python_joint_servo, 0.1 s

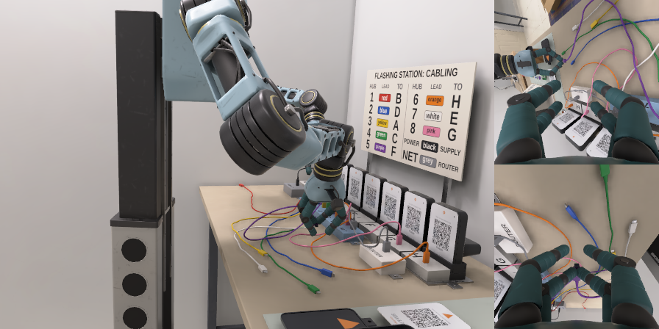R joints 23 48 -63 122 51 -71 -127, 307 -83 107, -2 33 -94, -99 -16 -4, 19, tips 19 -18 131, 19 18 131, -19 7 128, -19 -7 128. L joints 7 67 -35 128 91 -54 -55, 326 116 213, -1 -71 -71, 0 71 -71, 44, tips 19 30 131, 19 -30 131, -19 -30 131, -19 30 131. Torso joints 842. Base. Camera 148 -995 407, -1 98 -18, 100 2 3
right.servo_j([0.398, 0.833, -1.097, 2.130, 0.888, -1.237, -2.223])
right.gripper.move(0.019)
right.move_thumb(0.019, -0.018, 0.131)
right.move_index(0.019, 0.018, 0.131)
right.move_middle(-0.019, 0.007, 0.128)
right.move_ring(-0.019, -0.007, 0.128)
left.servo_j([0.128, 1.167, -0.608, 2.239, 1.590, -0.948, -0.959])
left.gripper.move(0.044)
left.move_thumb(0.019, 0.030, 0.131)
left.move_index(0.019, -0.030, 0.131)
left.move_middle(-0.019, -0.030, 0.131)
left.move_ring(-0.019, 0.030, 0.131)
torso.move(0.842)
base.move(0.000, 0.000, 0.000)

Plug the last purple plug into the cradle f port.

right.servo_j([0.368, 0.773, -1.041, 2.048, 0.981, -1.109, -2.226])
right.move_thumb(0.019, -0.018, 0.130)
right.move_middle(-0.019, -0.007, 0.120)
right.move_ring(-0.019, 0.007, 0.120)
left.servo_j([0.158, 1.049, -0.692, 2.218, 1.444, -0.957, -0.886])
left.move_ring(-0.019, 0.031, 0.131)
